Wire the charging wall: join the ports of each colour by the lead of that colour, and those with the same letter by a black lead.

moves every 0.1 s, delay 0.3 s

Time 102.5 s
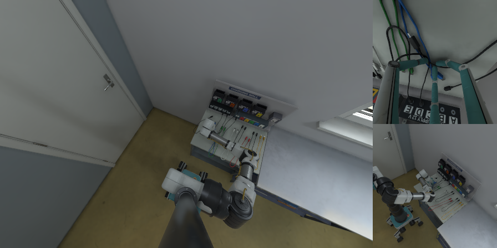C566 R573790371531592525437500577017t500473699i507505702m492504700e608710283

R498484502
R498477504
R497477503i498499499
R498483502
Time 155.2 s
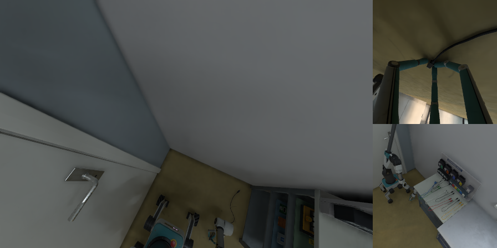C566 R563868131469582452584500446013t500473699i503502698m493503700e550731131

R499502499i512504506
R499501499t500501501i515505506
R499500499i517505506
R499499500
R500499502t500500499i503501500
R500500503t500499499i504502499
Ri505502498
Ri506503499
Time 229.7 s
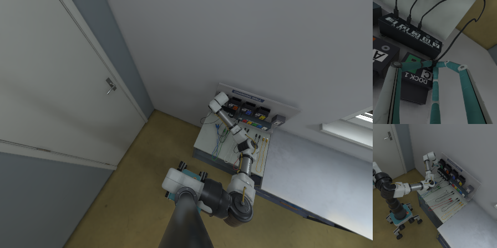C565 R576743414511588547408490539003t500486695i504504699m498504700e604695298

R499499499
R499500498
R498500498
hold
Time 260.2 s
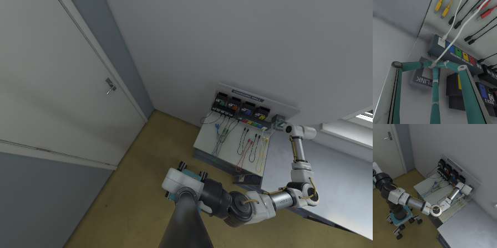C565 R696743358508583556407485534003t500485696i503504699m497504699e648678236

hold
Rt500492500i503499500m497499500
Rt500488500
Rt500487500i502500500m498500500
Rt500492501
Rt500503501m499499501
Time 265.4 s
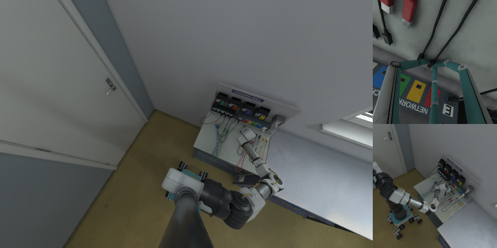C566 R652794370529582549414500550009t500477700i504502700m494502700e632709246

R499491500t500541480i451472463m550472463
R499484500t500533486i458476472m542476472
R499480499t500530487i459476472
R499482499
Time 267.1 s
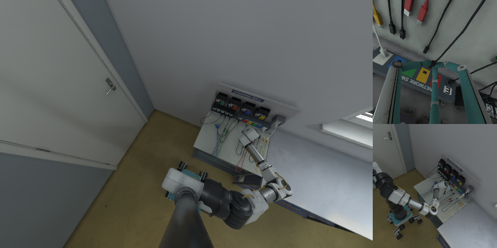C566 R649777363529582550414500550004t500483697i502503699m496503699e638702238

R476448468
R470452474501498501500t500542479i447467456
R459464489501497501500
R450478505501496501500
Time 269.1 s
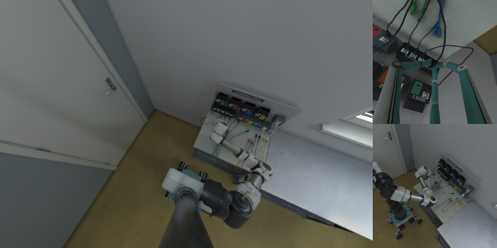C566 R576757379516578560405496531004t500484697i502503699m496503699e620712267

R495538535t500542479i447467455m555468455e477506520
R480527533
R471514526i447467456
R473507518t500539482i450468460m553469459
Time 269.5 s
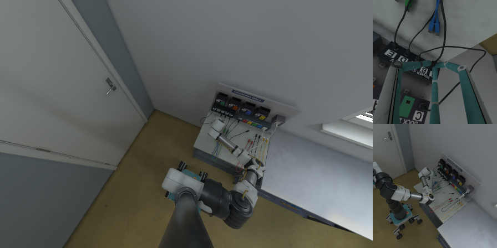C566 R578771391516578561405495531004t500484696i502503699m496503699e615715270

R483502509t500532487i457473469m545473469
R492500504t500529488i460475472m542475472
hold
hold
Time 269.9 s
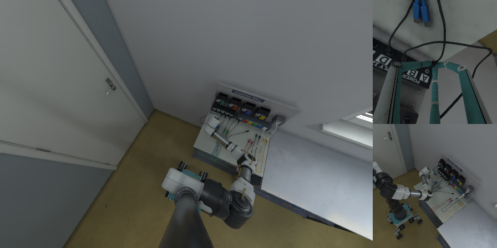C566 R571779401516578561405495531003t500484696i502503699m496503699e606716278

hold
hold
hold
hold
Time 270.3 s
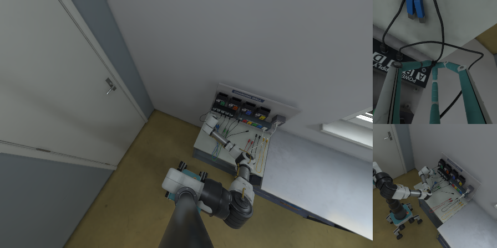C566 R570779402516578561405495531004t500484696i502503699m496503699e604717279

hold
hold
R499499501
R503499510499504498500
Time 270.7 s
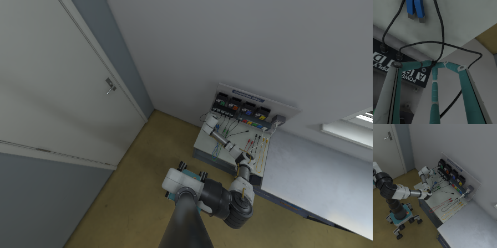C566 R570779402516578561405495531004t500484696i502503699m496503699e604717279

R506499520499507497500
R507499524500508498500
R507499521501506501500
R507498516502503503500
R506498512502501505500
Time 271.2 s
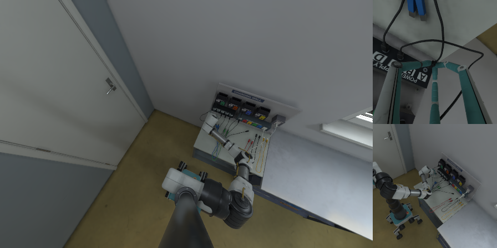C566 R571779406520578560406497535004t500484696i502503699m496503699e599716284

R505498507
R502498503501500502500
Rt500534486i455472467m547473467
Rt500538482i450469461m551470461
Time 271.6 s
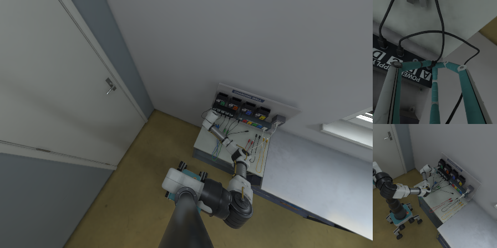C566 R574780411519578560408493539004t500484696i502503699m496503699e598715285

Rt500542479i446467455m555467455
hold
hold
hold
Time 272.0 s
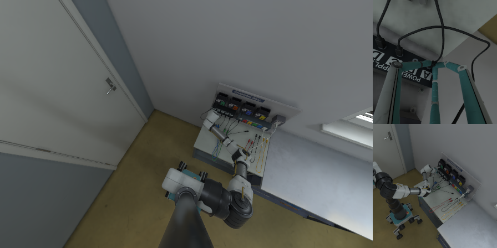C566 R574779412518578560408492539004t500484696i502503699m496503699e599715285

Rm555467455
hold
R502496501
R502494502
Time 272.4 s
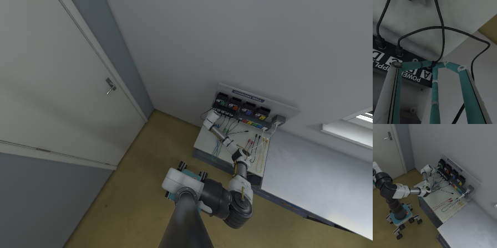C566 R574779412518578560408492539003t500485696i502504699m496503699e599715285

R500495503
R498498504
R498501503
R499504502
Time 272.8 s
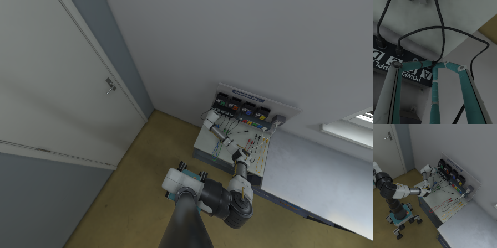C566 R574779412518578560408492539003t500485696i502504699m496503699e599715285

R502504501
R504504500
R506501499t500541480i447466456
R507499498
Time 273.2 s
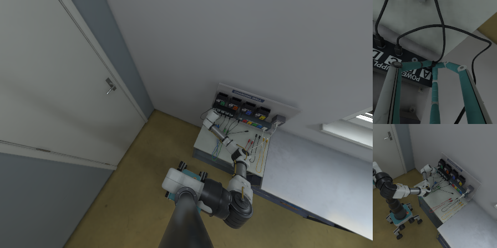C566 R574779412518578560408492539003t500485696i502504699m496503699e598715286

R507495499
R505493499
R502492501
R499494502
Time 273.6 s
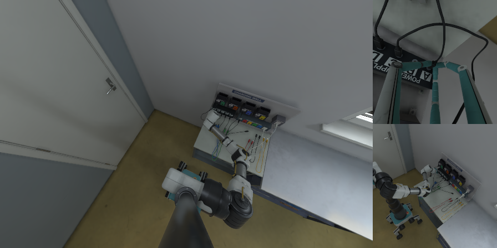C566 R575780412518577561408491538003t500485696i503504699m497504699e599715285

R498497502i444467455
R498500501
R499501500
hold
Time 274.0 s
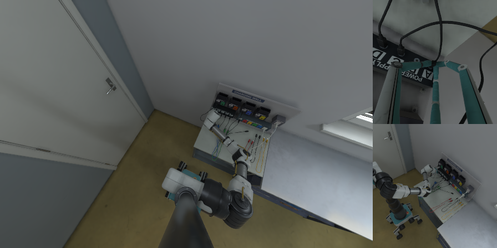C566 R575779412518578560408492538004t500485696i505503699m499504699e599715285

hold
hold
hold
R500499502
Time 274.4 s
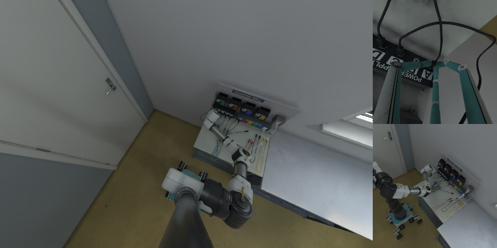C566 R575779412518578560408492539004t500485696i504503699m499504699e598715285

R500498504
R501498506
R502497507
R502498507
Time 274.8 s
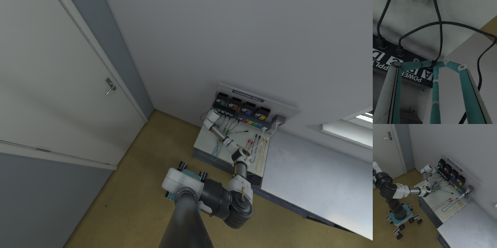C566 R575779412518578560408492539004t500485696i504503699m499504699e598715285

hold
hold
hold
R501498504
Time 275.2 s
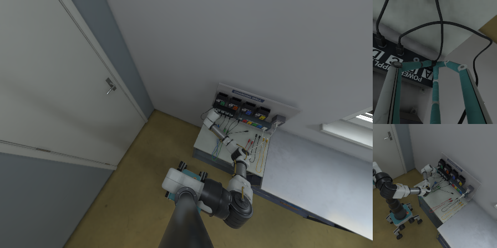C566 R575779414518578560408492539004t500485696i504503699m499504699e597714287

R501497505
R502497506
R502497507
Rm552467456
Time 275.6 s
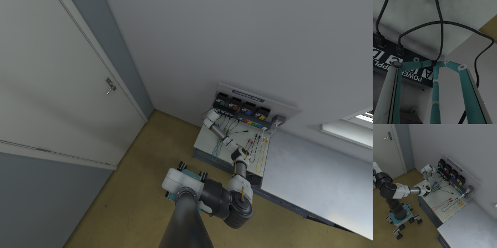C566 R575779414519578560408492539004t500485696i505503699m499504699e597714287

R502498506
R501498503
R499499500
R499499499
R498499499
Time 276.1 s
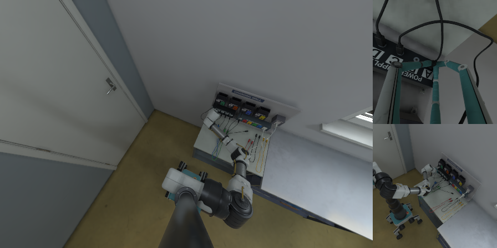C566 R576779415519578560408492539004t500485696i505503699m499504699e597714288

hold
hold
R499499499t500511495i470482483m526482484
Rt500490500i501500500m496499500
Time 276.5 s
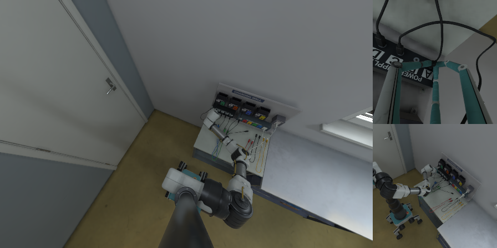C566 R575779414519578560408492539004t500485696i505503699m499504699e597715286

Rt500488500
Rt500489500m497500500
Rt500499501
Rt500506501m499497501
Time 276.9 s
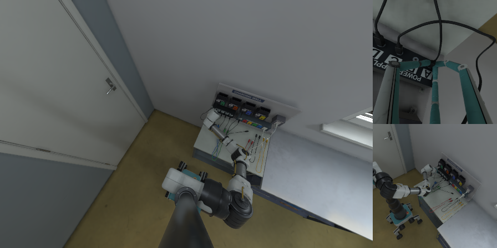C566 R575779413518577561408491539009t500479695i506503699m496503699e598715286

Rt500507501i499498500m499495501
Rt500504500i498497500m499494500
Rt500502500i498496500m499493499
Ri497496499m499492498
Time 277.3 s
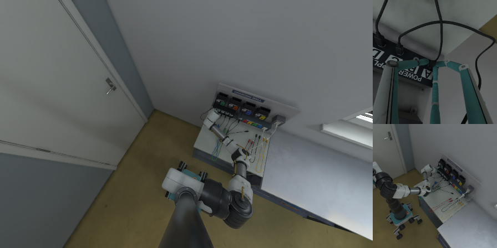C566 R575779413518577561408492539012t500478697i506504700m494505700e598715286

Rm500492497
hold
hold
R498490495
